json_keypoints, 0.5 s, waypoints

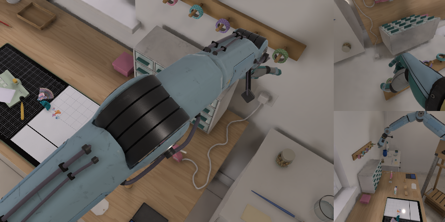R 602 -780 447, 8 -88 -47, 46 45 -77, 39, tips 15 10 125, 15 84 125, 6 44 74, -10 40 66, -21 39 59. Camera 107 -367 1173, 49 -13 -86, -17 -98 6
{"arm": {"points": [592.2, -674.2, 503.0, 589.0, -793.1, 469.6, 615.9, -766.6, 424.4], "thumb": [15.4, 9.7, 124.5], "index": [15.1, 83.7, 125.3], "middle": [6.3, 43.6, 74.2], "ring": [-9.6, 40.2, 65.8], "little": [-21.1, 39.3, 59.2]}}

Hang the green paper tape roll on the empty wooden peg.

{"arm": {"points": [567.3, -650.7, 513.6, 564.5, -769.7, 480.0, 591.4, -742.2, 433.9], "thumb": [15.4, 9.1, 124.5], "index": [15.2, 83.2, 125.2], "middle": [6.3, 43.6, 74.4], "ring": [-9.7, 41.0, 65.1], "little": [-21.5, 40.0, 58.4]}}
